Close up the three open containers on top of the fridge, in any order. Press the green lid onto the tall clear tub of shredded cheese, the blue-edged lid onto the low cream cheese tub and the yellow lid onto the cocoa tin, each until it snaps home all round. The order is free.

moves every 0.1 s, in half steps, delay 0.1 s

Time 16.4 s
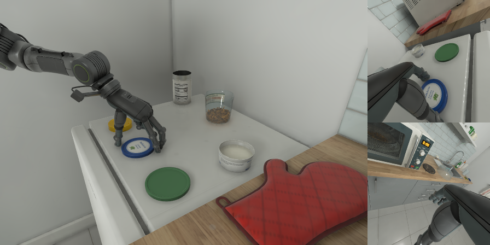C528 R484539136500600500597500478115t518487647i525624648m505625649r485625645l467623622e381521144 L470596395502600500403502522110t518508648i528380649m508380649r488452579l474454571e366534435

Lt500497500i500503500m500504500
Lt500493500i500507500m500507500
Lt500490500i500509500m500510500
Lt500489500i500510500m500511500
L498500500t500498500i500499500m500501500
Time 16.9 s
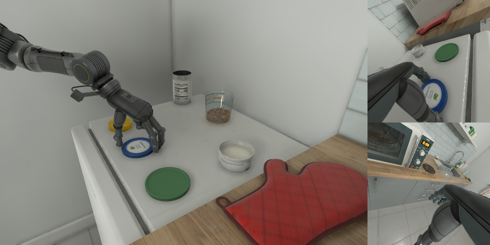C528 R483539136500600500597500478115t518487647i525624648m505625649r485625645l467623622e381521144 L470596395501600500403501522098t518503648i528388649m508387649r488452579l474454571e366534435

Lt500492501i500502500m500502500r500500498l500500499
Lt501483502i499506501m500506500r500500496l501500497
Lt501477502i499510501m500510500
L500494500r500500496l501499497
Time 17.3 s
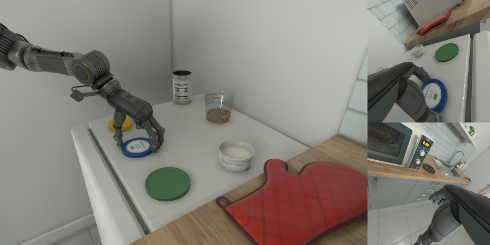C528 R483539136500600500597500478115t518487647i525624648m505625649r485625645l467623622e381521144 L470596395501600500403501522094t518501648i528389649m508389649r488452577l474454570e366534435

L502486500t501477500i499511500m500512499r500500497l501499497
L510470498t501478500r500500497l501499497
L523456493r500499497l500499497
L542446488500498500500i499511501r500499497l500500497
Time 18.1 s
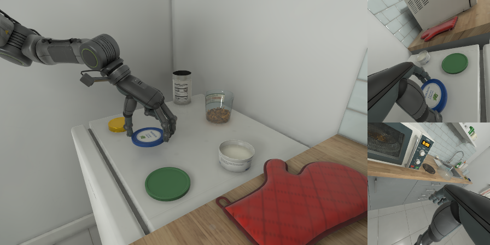C528 R483539136500600500597500478115t518487647i525624648m505625649r485625645l467623622e381521144 L481584392502600500402502520093t518500648i528390649m507389649r488451569l475452562e379532437

L603456471500494500500r499498499l500499499
L605462471500492500500
L606466469500492500500
L606468469502492498500
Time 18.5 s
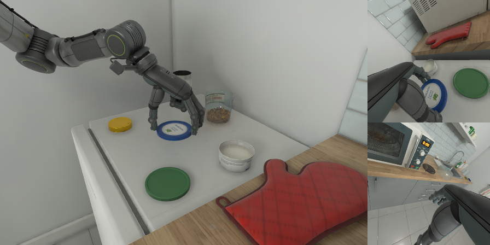C528 R484539137500600500597500478115t518487647i525624648m505625649r485625645l467623622e381521143 L500576387501600499401501516093t518500648i528390649m507389649r488449567l474450560e398537430

L606472467502494498500
L606476469500494498500
L604480469500494498500
L593484473500494498500
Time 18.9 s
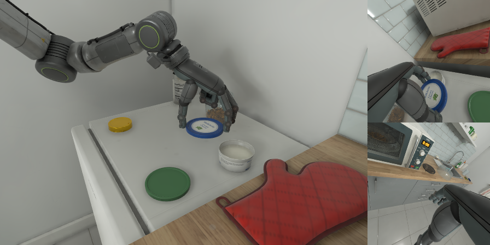C528 R484539136500600500597500478115t518487647i525624648m505625649r485625645l467623622e381521143 L520571381501600500401501512093t518500648i528390649m507389649r488449567l474450560e417539418

L578490477502494498500
L559498484
L538504489
L519504495500498498500
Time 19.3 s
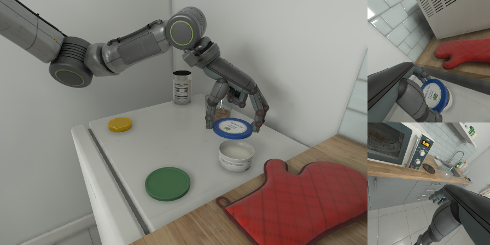C528 R484539136500600500597500478115t518487647i525624648m505625649r485625645l467623622e381521143 L535570376500600500400500509093t518500648i528390649m507389649r488449567l474450560e431539407

L506502499
hold
hold
hold
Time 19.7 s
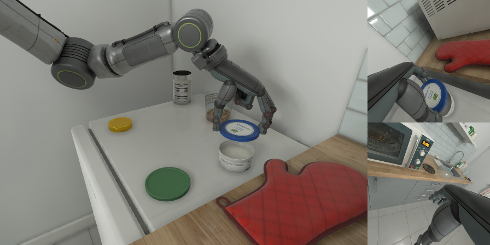C528 R483539136500600500597500478115t518487647i525624648m505625649r485625645l467623622e381521143 L538571376501600500400501508093t518500648i528390649m507389649r488449567l474450560e433539405

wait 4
L493512503500500498500
L491524503503500494500
L490538502505500493500
L491542503507500491500
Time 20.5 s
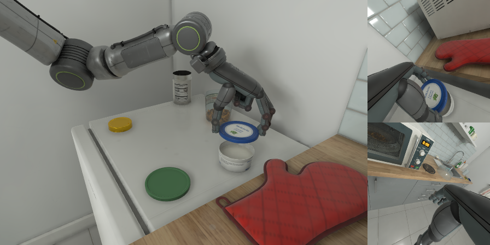C528 R484539136500600500597500478115t518487647i525624648m505625649r485625645l467623622e381521143 L538573376502600501400502508093t518500648i528390649m507389649r488449567l474450560e432540405

L494540501505500493500
L496534501
L498524502
L498514500
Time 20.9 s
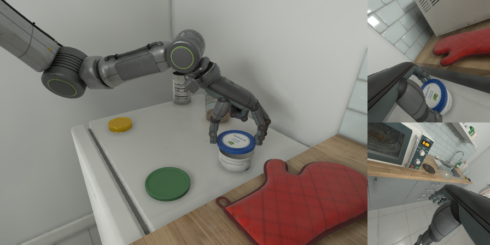C528 R483539136500600500597500478115t518487647i525624648m505625649r485625645l467623622e381521143 L537580376506600504401506508093t518500648i528390649m507389649r488449567l474450560e427544402

L498508500
hold
hold
hold
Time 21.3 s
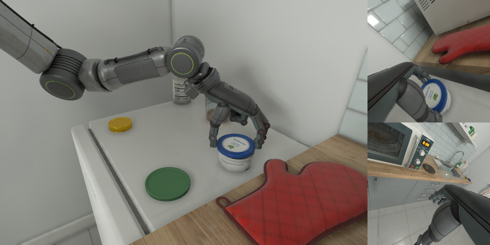C528 R484539136500600500597500478115t518487647i525624648m505625649r485625645l467623622e381521143 L537582376507600504401506508093t518500648i528390649m507389649r488449567l474450560e427545402

L500502500
L500506500
L500508500
L498508500
L500506502
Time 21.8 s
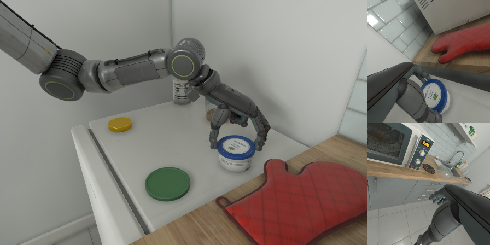C528 R484539136500600500597500478115t518487647i525624648m505625649r485625645l467623622e381521143 L537584376507600504401506508093t518500648i528390649m507389649r488449567l474450560e427546401

L501502504
L505500507
L505498507
L503500505497500504500
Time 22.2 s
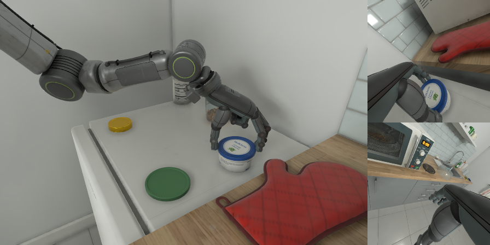C528 R483539136500600500597500478115t518487647i525624648m505625649r485625645l467623622e381521143 L538585377507600504401506508093t518500648i528390649m507389649r488449567l474450560e427546401

L502502502495500505500
L500504502495500507500
L498506502
L498504502497500504500
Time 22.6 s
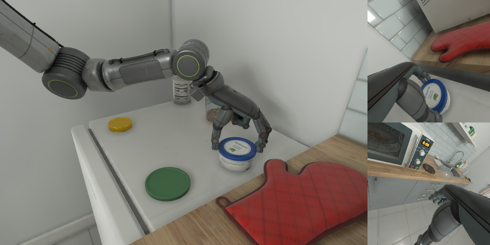C528 R484539136500600500597500478115t518487647i525624648m505625649r485625645l467623622e381521143 L538585377503600502400503508093t518500648i528390649m507389649r488449567l474450560e429544401

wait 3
Lt500489501i499506501m500506500
Lt500499500i500500501m500501500
Lt500501500i500499500m500499500
hold
Lt500501500i500499499m500499500
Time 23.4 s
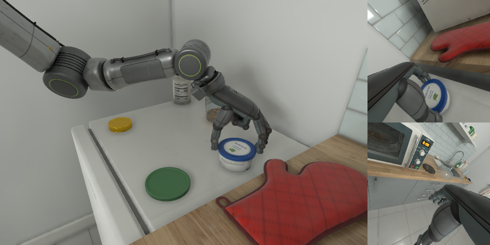C528 R483539136500600500597500478115t518487647i525624648m505625649r485625645l467623622e381521143 L538586377502600501400502508096t518502648i528388650m507388649r488449567l474450560e429544401

Li500499500m500499500
Lt500503500i500496500m500496500
L498498500i500497500m500497500
Li500497500m500497500r500501502l501502502
Lm500498500r501504504l500501504
L498494500r500502507l501503505
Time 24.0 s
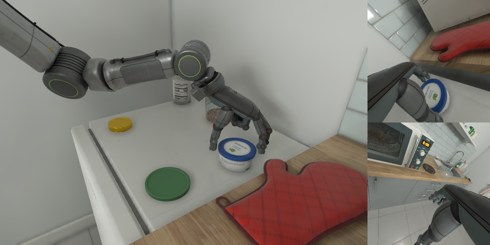C528 R484539136500600500597500478115t518487647i525624648m505625649r485625645l467623622e381521143 L538586377502600501400502508104t518505648i528383649m507384649r488450568l474452562e429544401

L498486502l501501506
L498478502498500502500r500500503l500500504
L500474502r500500502l500500503
L500478502r500500502l500500502
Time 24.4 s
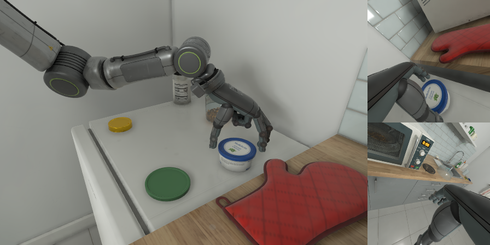C528 R484539136500600500597500478115t518487647i525624648m505625649r485625645l467623622e381521143 L538584377502600500400502508105t518505648i528383649m507383649r488452575l474453568e429543402

Lr500500502
Lr500500503l501500502
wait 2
Lt500497500i500503500m500504500
Lt500493500i500507500m500508500
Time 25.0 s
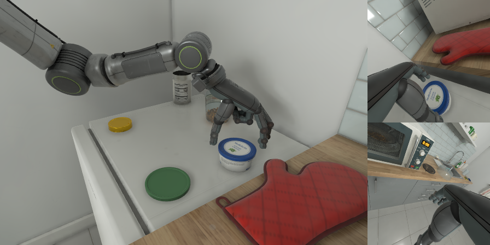C528 R484539136500600500597500478115t518487647i525624648m505625649r485625645l467623622e381521143 L538582377501600500400501508105t518505648i528383649m507383649r488452578l475453571e430542403

Lt500491500i500509500m500510500
Lt500490500i500510500m500510500
Lt500490500i500510500m500510500
Lt500489500i500511500m500511500
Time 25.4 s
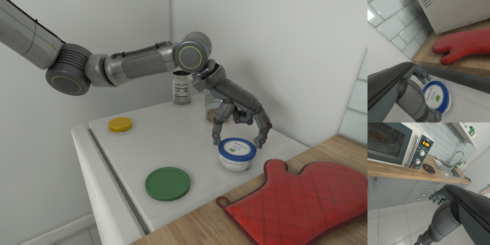C528 R484539136500600500597500478115t518487647i525624648m505625649r485625645l467623622e381521143 L538582377501600500400501508081t518494648i528395649m507395649r488452578l475453571e430542403

Lt500498500i500501500m500501500
Lt500491500i500504500m500504500r500500498l500500498
Lt500501500r500501500l500501500
Lt500497500r500500501
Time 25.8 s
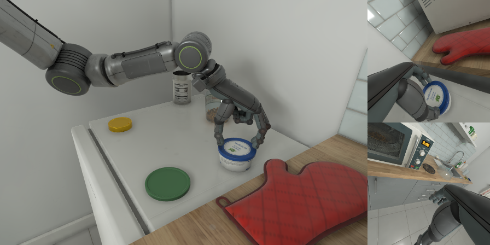C528 R484539136500600500597500478115t518487647i525624648m505625649r485625645l467623622e381521143 L538582377501600500400501508065t518485648i528402649m507402649r488452577l475453570e430542403

L498500500t500494500i500504500m500504500r500499500l501500500
L498504500t500499500i500501500m500501500r500500501l500499500
L498510502m500499500
L500514502i500499500
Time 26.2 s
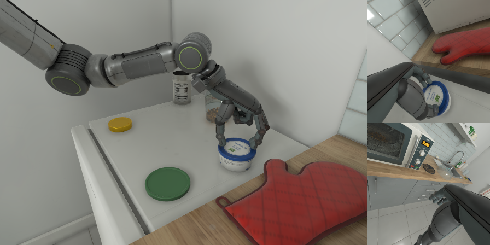C528 R484539136500600500597500478115t518487647i525624648m505625649r485625645l467623622e381521143 L538582377501600500400501508059t518482648i528405649m507405649r488452579l475453570e430542402

L502516502i500499500m500499500
L500520502
L499524504
L499530504i500498500
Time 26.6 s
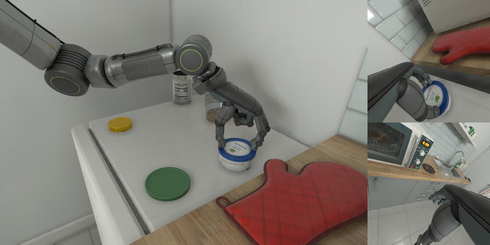C528 R483539136500600500597500478115t518487647i525624648m505625649r485625645l467623622e381521143 L539583377501600500400501508062t518485648i528406649m507405649r488453579l474453571e431543402

L497534504500500502500i500498500
L495538505i500497500
L495540505497500504500t501498500
Lt501497500i500496501m501498501
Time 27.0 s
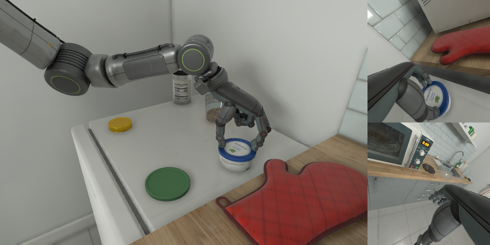C528 R483539136500600500597500478115t518487647i525624648m505625649r485625645l467623622e381521144 L539583376500600500400501508063t517486648i528406649m507405648r488453579l474453571e432542401

L493542507497498504500
L493544507497498504500t501496500i501495501
Li501494501m501497502
Lt502495501
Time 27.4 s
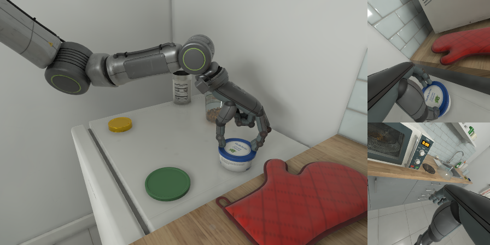C528 R483539136500600500597500478115t518487647i525624648m505625649r485625645l467623622e381521144 L539583376500600498400500508063t517487648i528407649m507405648r488453579l474453571e432542401

Li501493501
Lt502494500m501496502
Lt502494500i501492500
hold
L501496504t502497500i500488500m500492502
L497482506t502501501i500484500m500487502
L490468502t501508501i500482499m500483502
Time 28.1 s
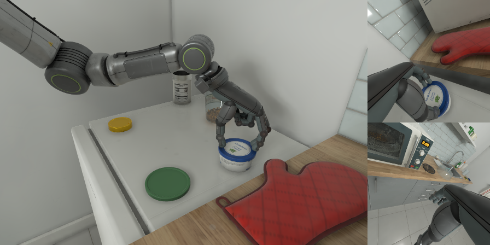C528 R483539136500600500597500478115t518487647i525624648m505625649r485625645l467623622e381521144 L539583377499600498400499508064t518485648i529402649m508404648r488453579l474453571e433542401

L473456494500498502500t499513500i500493500m500485500
R490494501 L450450482500496500500t499514499i500497500m500492499
L427460471502494500500t499513499i500497500m500495498
L413476463502492500500t499512500i500493500m500494499
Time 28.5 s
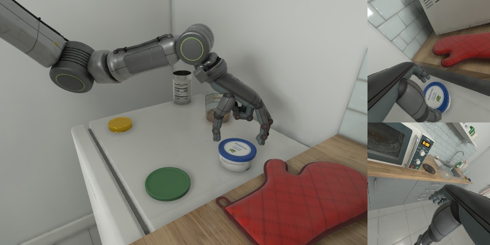C528 R484539137500600500597500478115t518487647i525624648m505625649r485625645l467623622e381521143 L536577376498600498400498507093t518497648i529387649m508385650r488453579l474453571e431541404

L404492455500490500500t500511499i499494501m500492500
L398502452500490500500t500507499m500493500
L394508452500490500500t500504499i500496499
R498498502 L394510454502492502500
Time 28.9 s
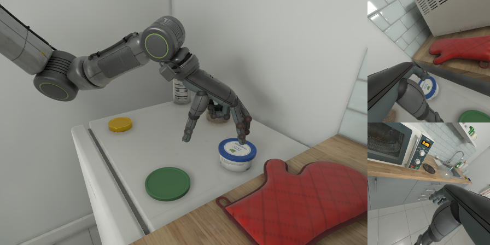C528 R483539136500600500597500478115t518487647i525624648m505625649r485625645l467623622e381521143 L520574368499600499400499501114t518511647i528379649m508377649r488453579l474453571e420548403

L398516454502492502500
L409520460500492502500i500499500
L424522466500492500500
L445522476
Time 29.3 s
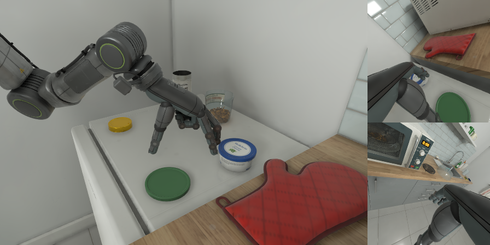C528 R483539136500600500597500478115t518487647i525624648m505625649r485625645l467623622e381521143 L501577360499600500400499495114t518513647i528375648m508376649r488453579l474453571e405558395

L464520485
L479516493500498502500
hold
hold
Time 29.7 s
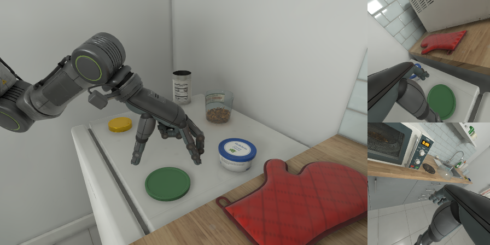C528 R483539136500600500597500478115t518487647i525624648m505625649r485625645l467623622e381521143 L494580357500600500400500493114t518513647i528376648m508376649r488453579l474453571e397562388

hold
L500512502
L502526502500502498500
L502542502
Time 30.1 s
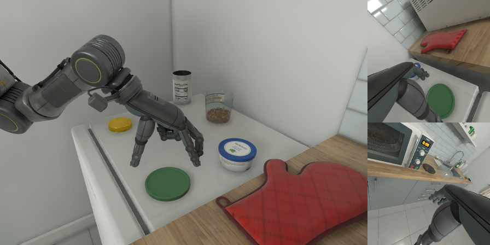C528 R483539136500600500597500478115t518487647i525624648m505625649r485625645l467623622e381521143 L494582357499600500400499492114t518513647i528376648m508376649r488453579l474453571e397562388

L499550504
L499550504500500498500
L500546502
L500538502
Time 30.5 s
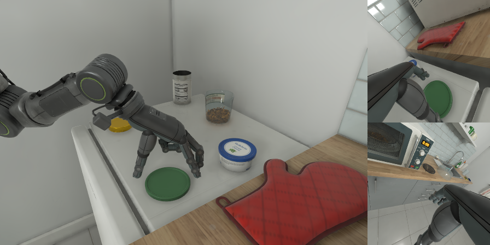C528 R483539136500600500597500478115t518487647i525624648m505625649r485625645l467623622e381521143 L494591357500600500400500493114t518513647i528376648m508376649r488453579l474453571e392564386

L498530502500500498500
L498520502
L498512502
hold
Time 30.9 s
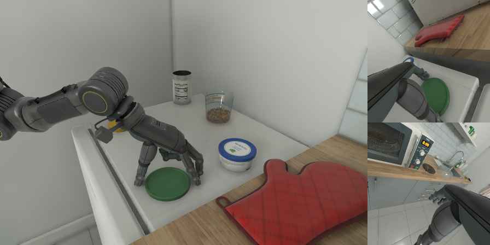C528 R483539136500600500597500478115t518487647i525624648m505625649r485625645l467623622e381521143 L494596357501600500400501493114t518513647i528376648m508376649r488453579l474453571e390565384

L498504502
Lm499499500
hold
hold
Lt500497501i500503501m500504501
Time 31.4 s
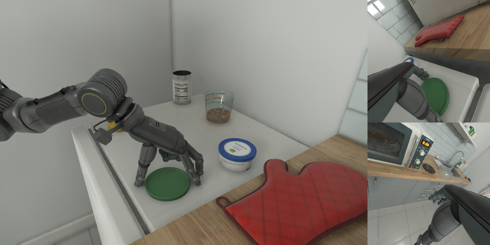C528 R483539136500600500597500478115t518487647i525624648m505625649r485625645l467623622e381521143 L494596357502600501400502493114t517513647i528376648m507376649r488453579l474453571e389565383

Lt500493501i500507501m500508500
Lt500490501i500510500m500511500
Lt500489501i500510500m500513501
Lt501495501i500499500m500502501r500500499
Lt501487503i500502502m500504501r500500497l501500498
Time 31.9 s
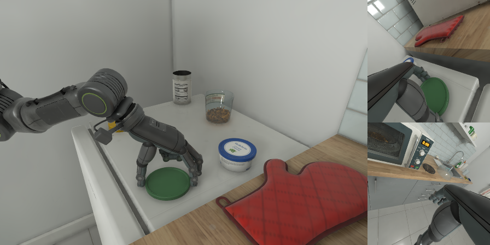C528 R483539136500600500597500478115t518487647i525624648m505625649r485625645l467623622e381521143 L494596357502600501400502493105t517507647i528385649m507383649r488453579l474453571e389565383

Lt501478503i499508502m500508500r500500496l501500497
Lt501476503i499510502m500510501r500500496
L499498504t501477502i499511501m500511500r500500496l501500497
L501488506l501499497
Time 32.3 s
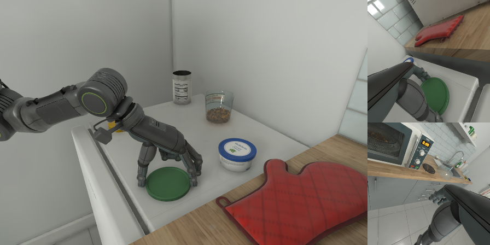C528 R483539136500600500597500478115t518487647i525624648m505625649r485625645l467623622e381521143 L494596357501600500400501493103t517504649i528384650m507383649r488453575l475453568e389565383

L506474515r500500497
L512456528r500499497l500500497
L519444547500498500500
L530438567500496500500t500478502i499511502r500499497l500500497
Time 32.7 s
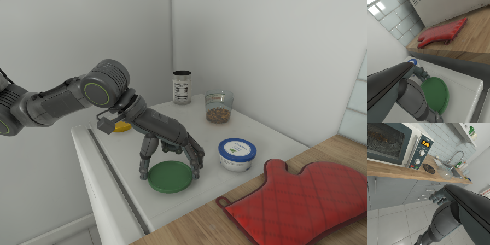C528 R484539136500600500597500478115t518487647i525624648m505625649r485625645l467623622e381521143 L496591360501600500400501493103t518504649i528384649m507383649r489452571l475452564e392563387

L538438583500496500500
L545438594500496500500r499499498l500499498
L546444600500494500500
L548446602
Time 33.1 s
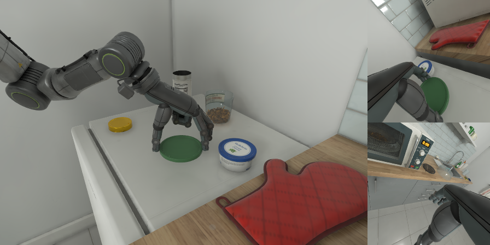C528 R484539136500600500597500478115t518487647i525624648m505625649r485625645l467623622e381521143 L503580374501600501400501490103t517504649i528384650m507383649r488451568l475452561e401554405

L548450602500494500500r500498499l500499499
R498498502 L548452602500494500500
L548454602500494498500
L548456602500494498500
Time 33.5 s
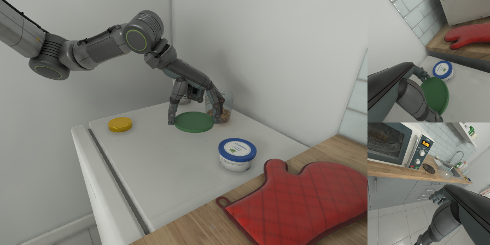C528 R483539136500600500597500478115t518487647i525624648m505625649r485625645l467623622e381521143 L512571393500600501401500487103t517504649i528384650m507383649r488450567l474451560e409539424

L547458604500494498500
L549460604500494500500
L549462604500494498500
L549464604500494498500
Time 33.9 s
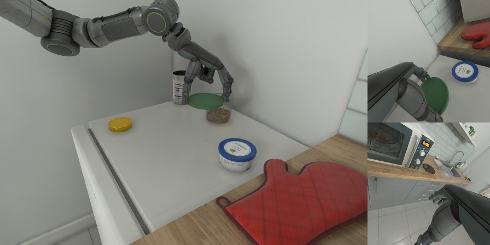C528 R484539137500600500597500478115t518487647i525624648m505625649r485625645l467623622e381521143 L521564412500600500401500483103t517504649i528384650m507383649r488449567l474451560e413524435

L547466604500494498500
L548468602
L543474591500496498500
L535482578502496498500
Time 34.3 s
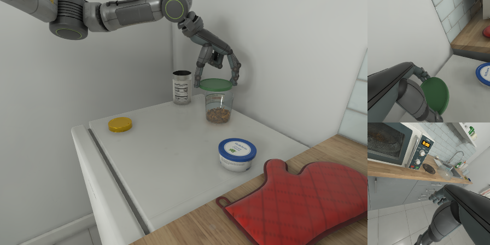C528 R484539137500600500597500478115t518487647i525624648m505625649r485625645l467623622e381521143 L530559430500600500402500480103t517504649i528384650m507383649r488449567l474451560e419513440

L526490558502496498500
L516496539
L507500521
L501500508
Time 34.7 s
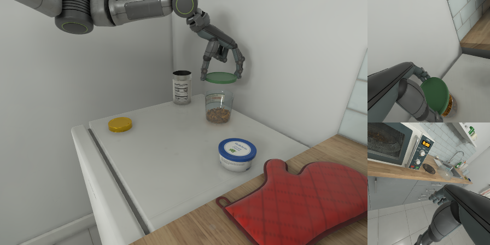C528 R484539137500600500597500478115t518487647i525624648m505625649r485625645l467623622e381521143 L535558441501600500402501479103t517504649i528384650m507383649r488449567l474451560e423509441

hold
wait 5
L498496498t500479502i499512502r499499499
hold
hold
